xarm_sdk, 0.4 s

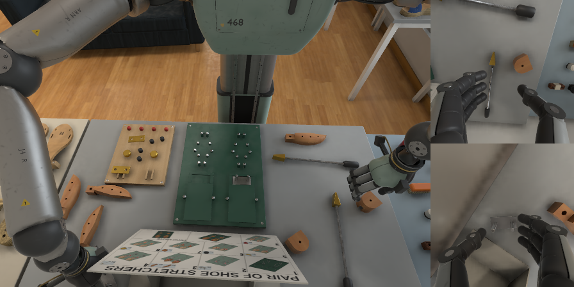R 610 -391 38, 10 -1 -100, -75 -66 -6, 56, tips 0 -38 145, 23 36 146, 0 36 146, -23 36 146. L 372 326 136, 0 -1 -100, 0 100 -1, 55, tips 0 37 145, 23 -35 146, 0 -36 147, -23 -35 146. Base. Camera 672 -65 775, -57 -5 -82, -5 100 -2
right.set_servo_cartesian([610.4, -390.8, 37.5, -176.3, -4.3, -48.6])
right.set_gripper_position(377)
right.move_thumb(0.0, -38.0, 144.9)
right.move_index(23.0, 35.6, 146.4)
right.move_middle(0.0, 35.6, 146.4)
right.move_ring(-23.0, 35.7, 146.4)
left.set_servo_cartesian([372.1, 326.4, 136.3, -179.5, 0.1, -179.7])
left.set_gripper_position(369)
left.move_thumb(0.0, 36.7, 144.7)
left.move_index(23.0, -35.3, 146.0)
left.move_middle(0.0, -35.8, 146.7)
left.move_ring(-23.0, -35.3, 146.0)
base.move(0.0, 0.0, 0.0)

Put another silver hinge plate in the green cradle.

right.set_servo_cartesian([610.6, -389.8, 19.6, -176.2, -4.4, -48.7])
right.set_gripper_position(375)
right.move_thumb(0.0, -37.0, 144.9)
right.move_index(23.0, 35.3, 146.4)
right.move_middle(0.0, 35.3, 146.4)
right.move_ring(-23.0, 35.3, 146.4)
left.set_servo_cartesian([372.1, 326.4, 136.2, -179.5, 0.1, -179.7])
left.set_gripper_position(373)
left.move_thumb(0.0, 37.3, 144.7)
left.move_index(23.0, -34.7, 146.0)
left.move_middle(0.0, -36.5, 146.4)
left.move_ring(-23.0, -34.7, 146.0)
